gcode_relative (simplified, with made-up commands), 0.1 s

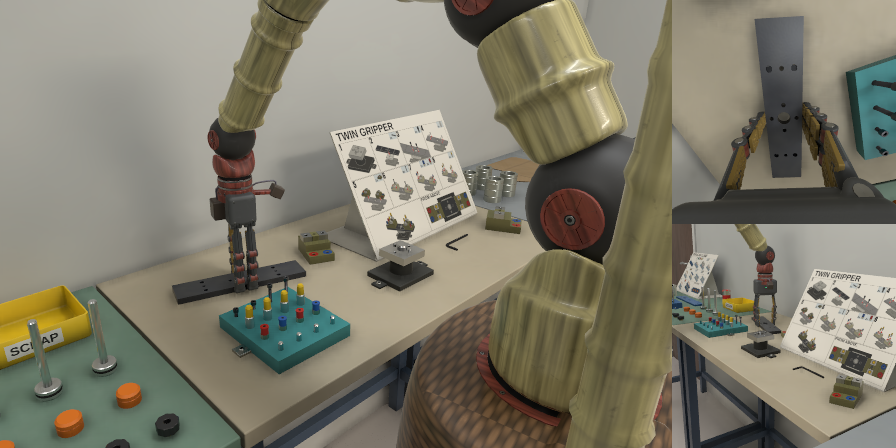R 659 -108 22, 1 0 -100, -89 45 -1, 57. Camera -35 507 504, 55 -74 -38, -80 -60 1

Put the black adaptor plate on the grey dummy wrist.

G91 G1 X-0.3 Y-1.0 Z7.7 A0.0 B0.0 C0.0 S47.8
